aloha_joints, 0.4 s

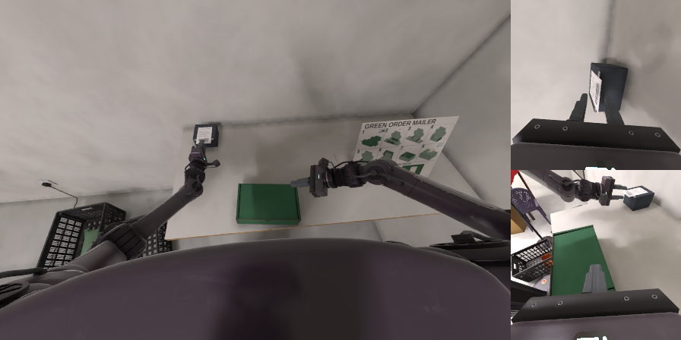R joints 6 71 -38 108 -37 16 33, 405 -187 954, 22 75 -62, 96 -29 0, 0. L joints 24 21 -54 54 30 -2 -43, 693 206 887, 98 -4 -21, -21 1 -98, 31. Torso joints 862. Base. Head -5 59. Camera 122 -7 1558, 51 -5 -86, -9 -100 0
[0.427, 0.369, -0.943, 0.940, 0.530, -0.038, -0.750, 0.28, 0.111, 1.238, -0.659, 1.885, -0.643, 0.284, 0.579, 0.00, 0.862, 0.000, 0.000, 0.000, -0.091, 1.027]

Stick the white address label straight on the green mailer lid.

[0.496, 0.280, -0.932, 0.751, 0.509, 0.045, -0.724, 0.28, 0.109, 1.240, -0.659, 1.887, -0.640, 0.284, 0.579, 0.00, 0.862, 0.000, 0.000, 0.000, -0.094, 1.027]
